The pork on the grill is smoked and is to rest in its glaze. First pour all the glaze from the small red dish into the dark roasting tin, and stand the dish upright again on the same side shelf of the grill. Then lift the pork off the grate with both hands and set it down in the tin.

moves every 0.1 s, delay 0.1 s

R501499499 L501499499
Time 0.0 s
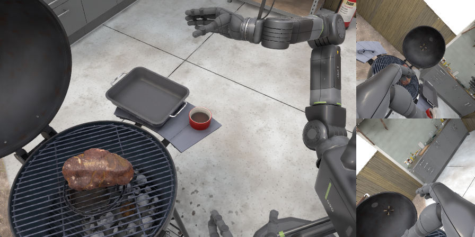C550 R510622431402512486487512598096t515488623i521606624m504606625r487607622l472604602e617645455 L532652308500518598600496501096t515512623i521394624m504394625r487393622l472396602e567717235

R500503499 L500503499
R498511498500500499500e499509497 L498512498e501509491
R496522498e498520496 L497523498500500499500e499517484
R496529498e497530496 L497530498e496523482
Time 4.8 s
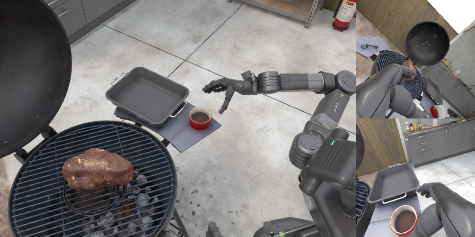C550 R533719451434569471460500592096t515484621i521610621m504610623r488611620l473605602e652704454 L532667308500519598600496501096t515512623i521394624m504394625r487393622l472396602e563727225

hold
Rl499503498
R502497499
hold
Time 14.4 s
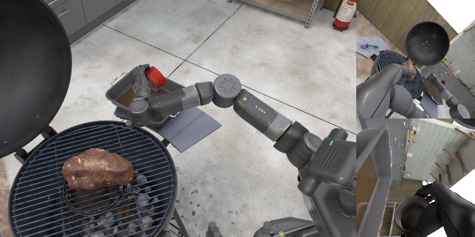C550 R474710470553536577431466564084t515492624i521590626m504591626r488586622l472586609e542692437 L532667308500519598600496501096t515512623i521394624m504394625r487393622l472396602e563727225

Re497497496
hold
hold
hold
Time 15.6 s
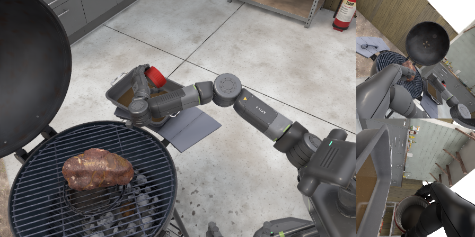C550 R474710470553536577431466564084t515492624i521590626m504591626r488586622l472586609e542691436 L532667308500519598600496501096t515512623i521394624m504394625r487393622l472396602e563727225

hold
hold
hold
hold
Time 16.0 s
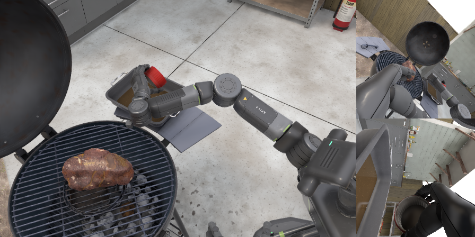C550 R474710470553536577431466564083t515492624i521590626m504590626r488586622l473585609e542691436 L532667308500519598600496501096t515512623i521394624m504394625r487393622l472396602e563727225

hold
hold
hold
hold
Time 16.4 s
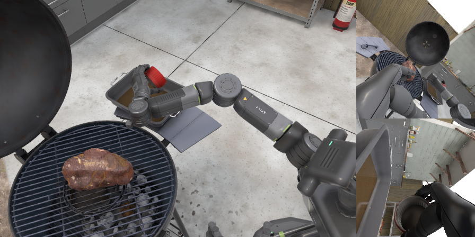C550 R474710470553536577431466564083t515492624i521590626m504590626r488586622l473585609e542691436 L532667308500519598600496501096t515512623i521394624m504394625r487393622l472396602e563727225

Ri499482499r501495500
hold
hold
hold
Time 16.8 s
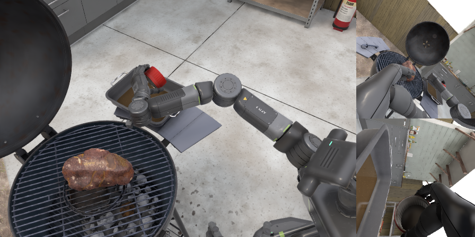C550 R474710470553536577431466564083t515492624i521589625m504590626r488586622l473585609e542691436 L532667308500519598600496501096t515512623i521394624m504394625r487393622l472396602e563727225

hold
hold
hold
hold
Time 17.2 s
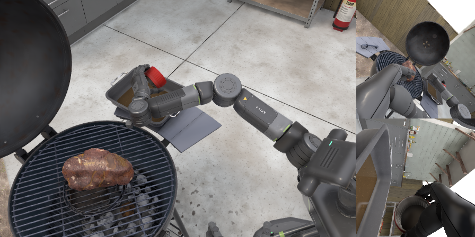C550 R474710470553536577431466564083t515492624i521589625m504590626r488586622l473585609e542691436 L532667308500519598600496501096t515512623i521394624m504394625r487393622l472396602e563727225

hold
hold
hold
hold
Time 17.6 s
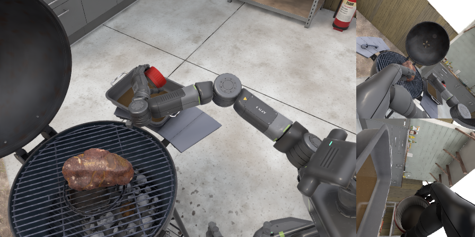C550 R474710470553536577431466564083t515492624i521589625m504590626r488586622l473585609e542691436 L532667308500519598600496501096t515512623i521394624m504394625r487393622l472396602e563727225

hold
R502496500499500502500
R503495501497500505500
R506494503493500509500
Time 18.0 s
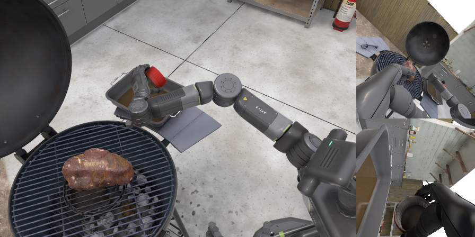C550 R474709470552538576432465564083t515492624i521589625m504590626r488586622l473585609e543690437 L532667308500519598600496501096t515512623i521394624m504394625r487393622l472396602e563727225

R508493504490500513500
R509493505488499515500
R509493505487499516500
R509494505487499515500
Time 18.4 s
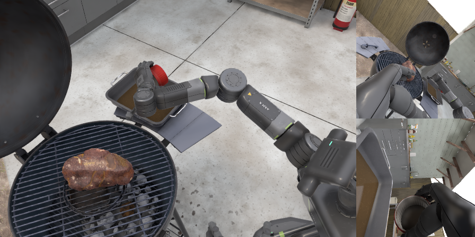C550 R477708472543558569438463569083t515492624i521589625m504590626r488586622l473585609e548690443 L532667308500519598600496501096t515512623i521394624m504394625r487393622l472396602e563727225

R509494505487500516500
R509495505487500516500
R508495506487500516500
R508496506487499515500
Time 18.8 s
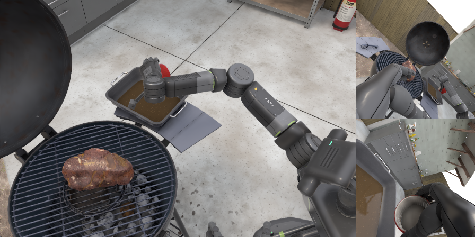C550 R479708474528577557446463576083t515492624i521589625m504590626r488586622l473585609e555691449 L532667308500519598600496501096t515512623i521394624m504394625r487393622l472396602e563727225

R508496505488499515500
R509496505488500515500
R508496505487500516500
R508497505487499515500
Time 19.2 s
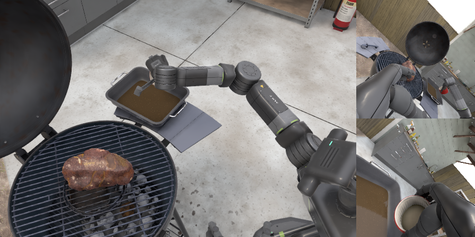C550 R481708476510590543453466581083t515492624i521589625m504590626r488586622l473585609e562694455 L532667308500519598600496501096t515512623i521394624m504394625r487393622l472396602e563727225

R508497505487499515500
R508497505487499515500
R507496504487499516500
R507496503487499515500
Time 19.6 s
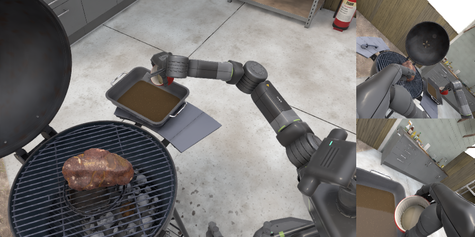C550 R483708478487596525458472587083t515492624i521589625m504590626r488586622l473585609e570698460 L532667308500519598600496501096t515512623i521394624m504394625r487393622l472396602e563727225

R508496502487499515500
R512498499486499515500
R516499495486499515500
R522501489487498515500
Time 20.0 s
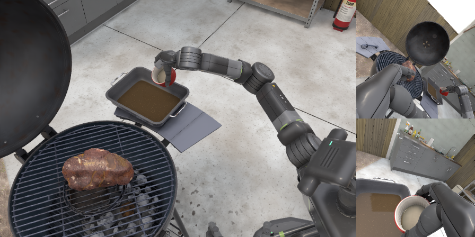C550 R487708476468594507462481590083t515492624i521589625m504590626r488586622l473585609e579704465 L532667308500519598600496501096t515512623i521394624m504394625r487393622l472396602e563727225

R527502483487498515500
R535504476487498514500
R540505471487498513500
R544506466488498512500
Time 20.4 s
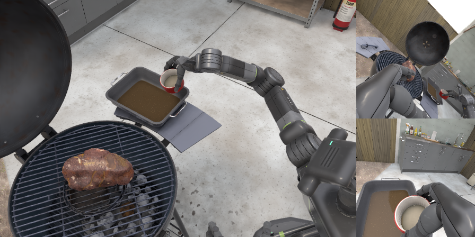C550 R497709468452587492463488592083t515492624i521589625m504590626r488586622l473585609e593715468 L532667308500519598600496501096t515512623i521394624m504394625r487393622l472396602e563727225

R545508464488499512500e543527502
R546509463489499511500e541527498
R545512464489498510500e542531495
R539522468490498510500e543536490
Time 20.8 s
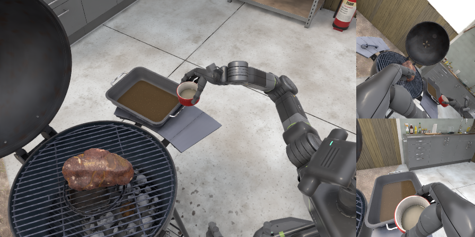C550 R516714452438575477462496592083t515492624i521589625m504590626r488586622l473585609e609726468 L532667308500519598600496501096t515512623i521394624m504394625r487393622l472396602e563727225

R531534474492498508500e543536485
R519541484495499504500e539530485
R508540492e530521487
R503535498e522513490
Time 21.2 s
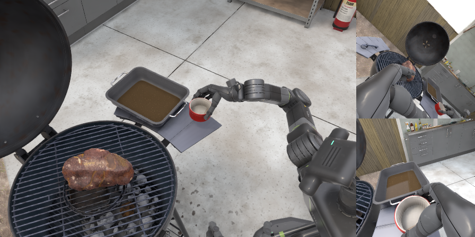C550 R522729446434570472461500592083t515492624i521589625m504590626r488586622l473585609e624738462 L532667308500519598600496501096t515512623i521394624m504394625r487393622l472396602e563727225

R501525499e515508493
R501516500e511506496
R501510499
R501505499
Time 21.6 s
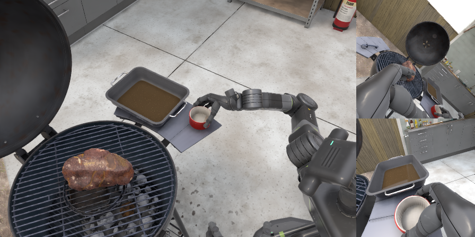C550 R522736446434570472461500592083t515492624i521589625m504590626r488586622l473585609e629741460 L532667308500519598600496501096t515512623i521394624m504394625r487393622l472396602e563727225

hold
hold
R501500501500500501500t500519503i499487500m500493499r500497500
R501500501t500506501i500496500m500498500r500499500
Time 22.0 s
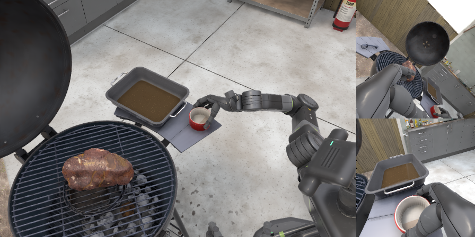C550 R522737446434570472461500592083t515492624i521589625m504590626r488586622l473585609e629741460 L532667308500519598600496501096t515512623i521394624m504394625r487393622l472396602e563727225

Rt500499500i500501500m500501500r500501500l500501500
Rt499499500i500501500r500502500l500502500
Rt499499500i500502500m500502500r500502500
Rt499500500i500502500m500502500r500503500l501500500
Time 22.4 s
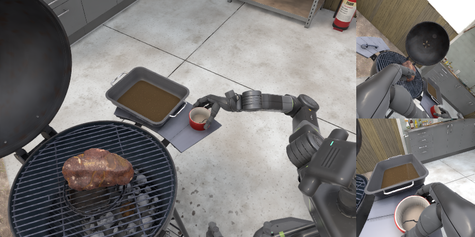C550 R522737447434569472461500592089t516488623i521592625m504592626r488588622l473587609e630741459 L532667308500519598600496501096t515512623i521394624m504394625r487393622l472396602e563727225

Rt499497499i500507500m500508500r500507500l501504499
Rt499492496i500515498m500515499r500516500l500512496
R503495500t498487493i500516497m500516498r500518498l499520491
R505488501t499490494i500511497r500514497
